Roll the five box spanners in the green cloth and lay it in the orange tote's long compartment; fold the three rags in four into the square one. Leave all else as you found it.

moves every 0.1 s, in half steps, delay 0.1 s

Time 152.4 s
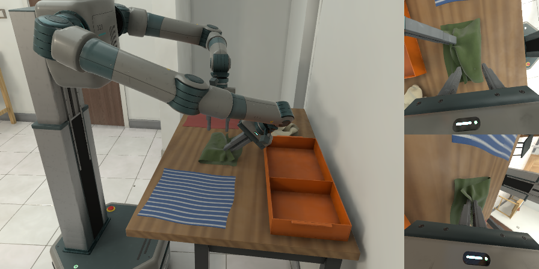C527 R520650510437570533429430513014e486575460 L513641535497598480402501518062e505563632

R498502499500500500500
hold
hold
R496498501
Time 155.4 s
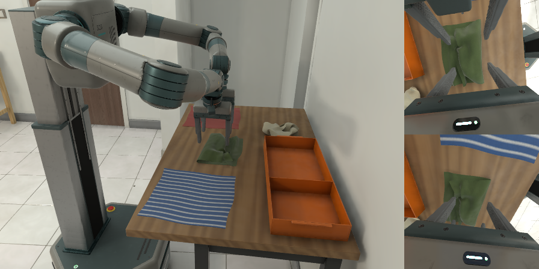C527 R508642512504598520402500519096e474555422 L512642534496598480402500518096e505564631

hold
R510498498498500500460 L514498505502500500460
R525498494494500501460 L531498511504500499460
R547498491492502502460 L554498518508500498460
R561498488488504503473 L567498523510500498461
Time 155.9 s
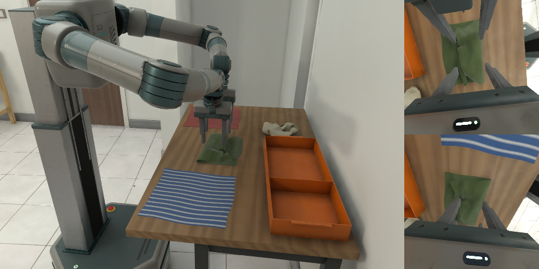C527 R510642512504598519402500519043e476555423 L514642534496598481402500518056e505564630

R569498486488504503500 L576498527511500495500
R570502485486504503500 L578500527511500495500
R564514485486504503500 L574514527513500495500
R556528487488504503500 L567528523512500497500
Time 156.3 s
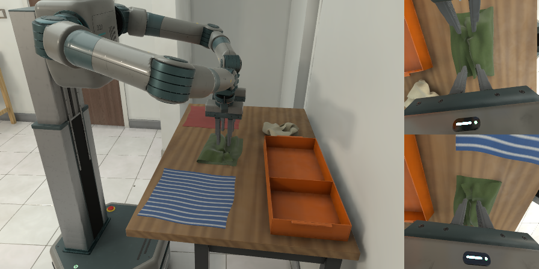C527 R520643509502599513402499521028e480554430 L526642538498599487402500518028e506561628

R540536488490504502500 L552536518510500498500
R529534491492504500500 L536534512508500498500
R516522496 L518522508
hold
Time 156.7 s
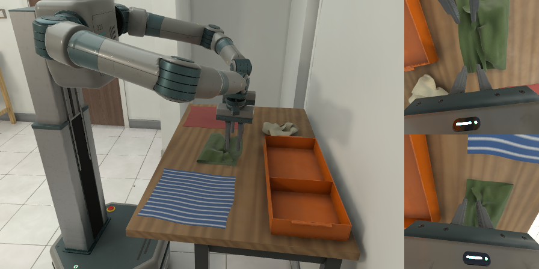C527 R527648508500600508403498523028e482556434 L535648541498600492402500518028e507563625

L500502502
R498500500
hold
hold
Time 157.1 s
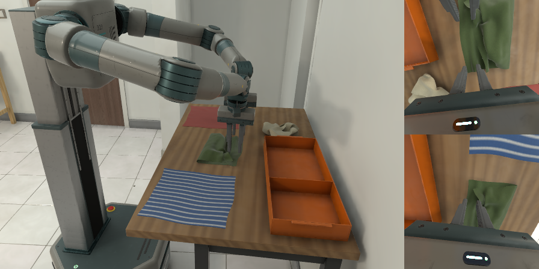C527 R528649507501600507403499524028e482556435 L535649541499600493402500518028e507563624

hold
R498506500 L498506500
R498514500500502500500 L498514499502498500500
R498522500e502510508 L497522497502496500500
R498524499 L499526496
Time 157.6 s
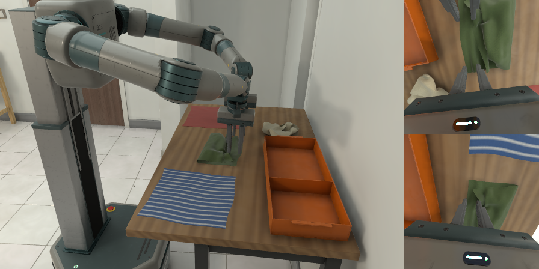C527 R528651508501600507403499524028e482558435 L535651541499600493402500518028e507564624

R498524499502502500500 L499526496502496500500
R498522499 L497524497
R498516500502502500500 L498516499
R498508500500502500500 L498508499500498500500
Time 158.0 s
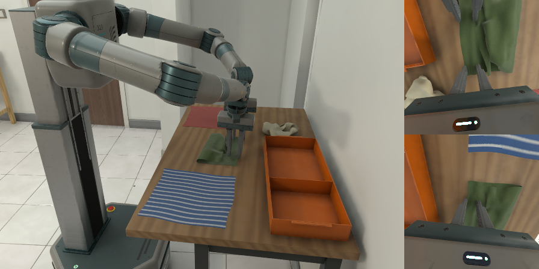C527 R528655507501600508403499525028e482559435 L535655540499600494401500516028e506567622

hold
hold
hold
hold
R498500500 L498500500
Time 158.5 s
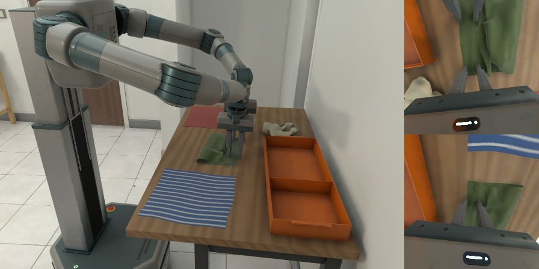C527 R528655507501600507403499526028e482560436 L535655540499600494401500515028e506567622

R498504500 L498504500
R498506500 L498506500
R498508500 L498508500
R496508501 L496508501
R494508501500500500496 L496510501500500500497
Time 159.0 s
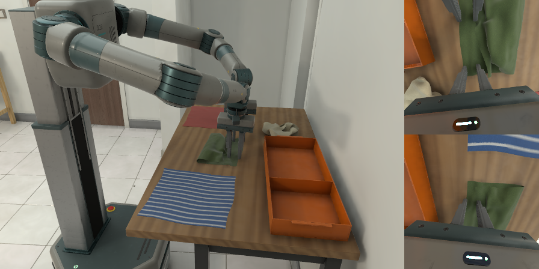C527 R528655507501600507403499526028e482560436 L535656540499600494401500515028e506567621

R492506502 L494508501
R492506500500500500496 L492508502500500500495
R492506500
R492506500500500500496 L492506502500500500497
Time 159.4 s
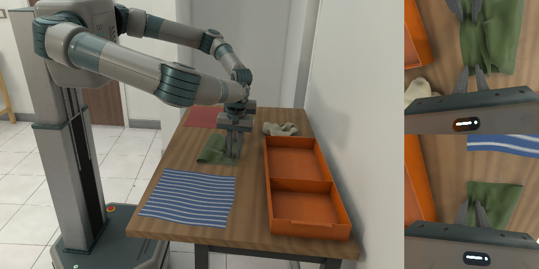C527 R527655508501600507403499526020e482560436 L535656540499600494401500515020e506567622

R490506500 L490506502
R492506500500500500497 L490506502500500500496
R490506500 L488506503
R490506500500500500493 L488506503500500500494
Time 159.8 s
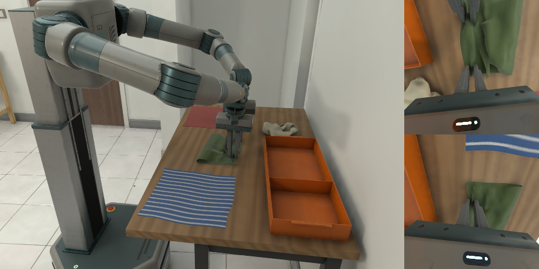C527 R527655508501600507403500526013e482560436 L534656540500600494401500515013e506567622

R490506500500500500493 L490506502500500500494
R492506500500500500495 L492506502500500500495
L494506501
hold
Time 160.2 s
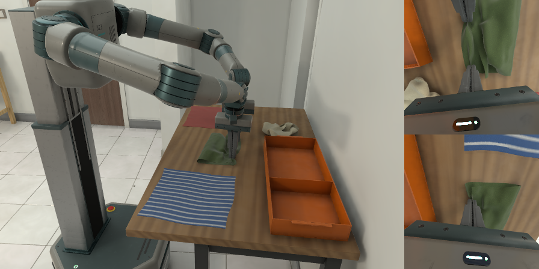C527 R526655508502600507403500526002e482560435 L533656541500600494401501515002e506567622

hold
R492500500 L492498502
R490492500 L488490503
R488486501 L486482503
R488480501 L488474503
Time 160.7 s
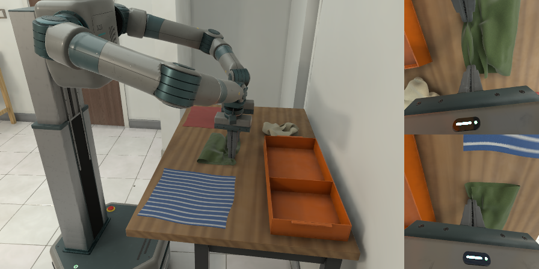C527 R525655508501600507403500526002e481560435 L532656541500600494401500515002e506567623

R488476501 L486470501
R488476501 L488470501
R490482500
R494488501 L494488501
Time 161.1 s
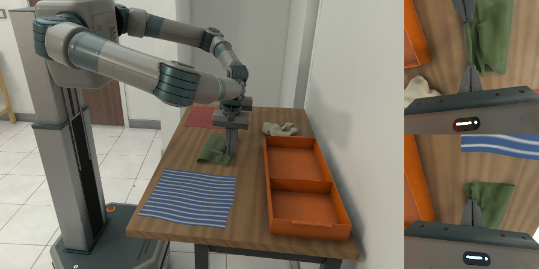C527 R523652508501600507403500525002e481558433 L531651541500600494401501515002e506565624

hold
hold
hold
hold
R496494499 L496494501
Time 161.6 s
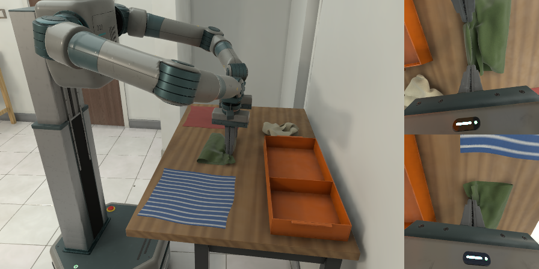C527 R523651508501600507403499526002e481558433 L530651541499600494401500515002e506565625

R494490499 L494488499
R490482500 L490482500
R488478503 L486476501
R486476503 L484474502500500498500
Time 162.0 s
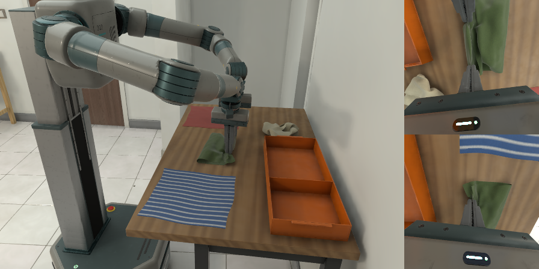C527 R522649508501600507403500526002e481557433 L530649541500600494401500515002e506564625

R486476503500500498500 L484474502
R484478504499500494500 L484474502499500494500
R484478502500500492500 L484474502500500492500
R482480502500500490500 L484476502500500490500
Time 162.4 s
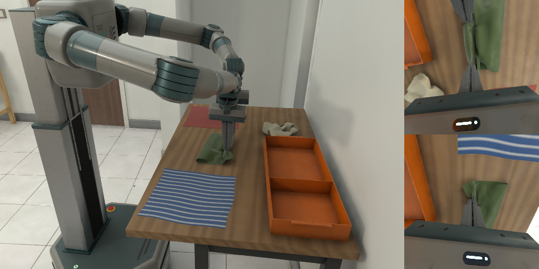C527 R520646509504600507403502526002e480555431 L527645541502600494401503515002e506562627

R482480502500500490500 L482478502500500490500
R486482501498500490500 L484480502498500490500
R488486503498500492500 L488484503498500492500
hold
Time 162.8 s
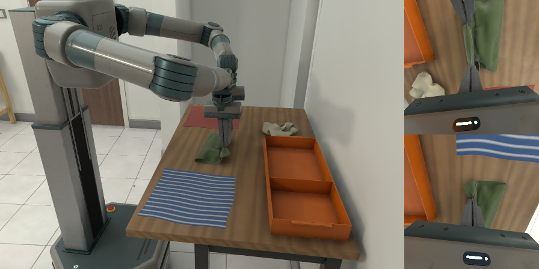C527 R518643509509599506404507526002e480553429 L525642542507599493402508515002e506560629

L496494501
hold
hold
hold
hold
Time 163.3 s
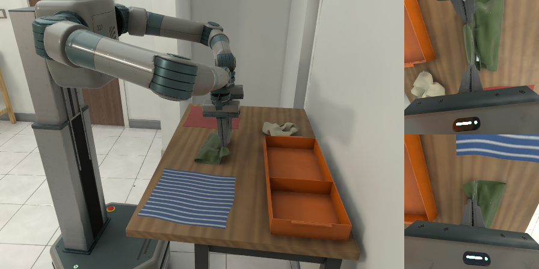C527 R518643509510599506404508526002e480553429 L525641542508599493402509515002e506560629

R494494501500500498500 L496494501500500498500
R492492500 L492492502
R488488501499500496500 L490488502501500496500
R486486501499500494500 L486486503501500494500
R484482502498500492500 L486484501500500492500
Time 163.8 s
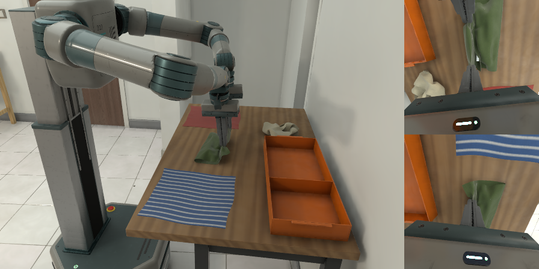C527 R517642509511599506404509526002e479552429 L524640542509599493402510515002e506559630

R484482502e499488494 L484482502
R484482502501500494500e499486496 L484482502499500494500
R482482502501500494500 L484482502499500494500
R482482502498500492500 L484484504498500492500
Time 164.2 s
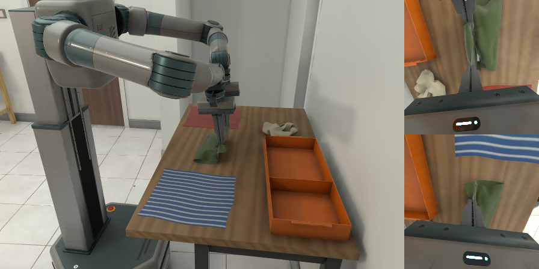C527 R515639509515599505404513526002e479550428 L522638542513599493402514515002e506558631

R482482502498500492500 L484484504
R486486501 L486486503501500494500
R488488503499500496500 L490488502
hold
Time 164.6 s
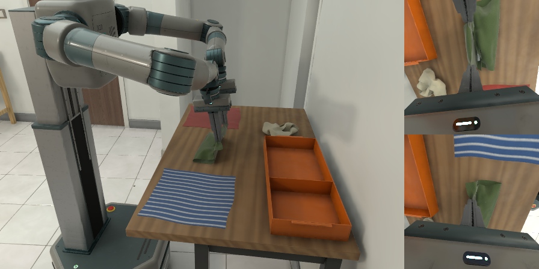C527 R512637510518598505405517526002e479549427 L520636543516598492403517515002e506558632

hold
L496496499
hold
hold
hold
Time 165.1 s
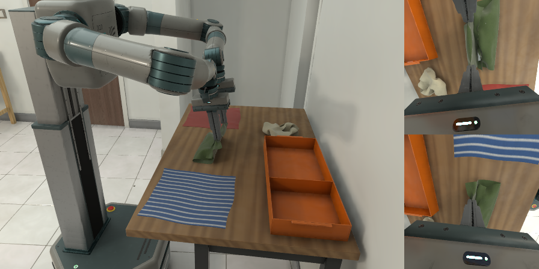C527 R512637510519598505405517525002e479549427 L519635542517598492403518515002e506557632

R494498499499500496500 L492500502499500496500
R488500501500500492500 L488502503498500492500
R480502501499500486500 L481504505497500486500
R474502502498500482500 L476504504496500482500
